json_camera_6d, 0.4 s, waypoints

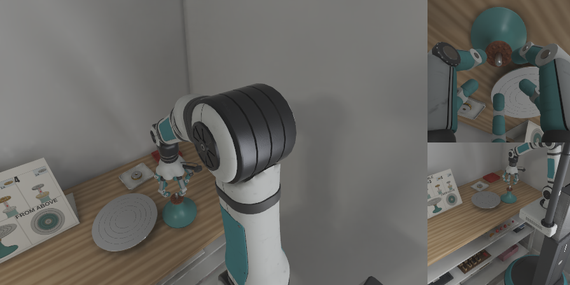R -148 165 769, -1 77 64, -92 25 -31, 60, tips 0 -38 147, 37 -12 147, 22 31 147, -22 31 146, -36 -12 147. Base. Camera 799, 0 -77 -64
{"arm": {"position": [-0.148, 0.165, 0.769], "rotation": [0.394, 0.590, -0.704, -0.919, 0.246, -0.308], "gripper": 0.060, "thumb": [0.000, -0.038, 0.147], "index": [0.037, -0.012, 0.147], "middle": [0.022, 0.031, 0.147], "ring": [-0.022, 0.031, 0.146], "little": [-0.036, -0.012, 0.147]}, "base": [0.000, 0.000, 0.000]}

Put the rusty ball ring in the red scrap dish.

{"arm": {"position": [-0.149, 0.220, 0.816], "rotation": [0.394, 0.588, -0.706, -0.919, 0.247, -0.307], "gripper": 0.060, "thumb": [0.000, -0.038, 0.146], "index": [0.037, -0.012, 0.147], "middle": [0.022, 0.031, 0.147], "ring": [-0.022, 0.031, 0.146], "little": [-0.036, -0.012, 0.147]}, "base": [0.000, 0.000, 0.000]}
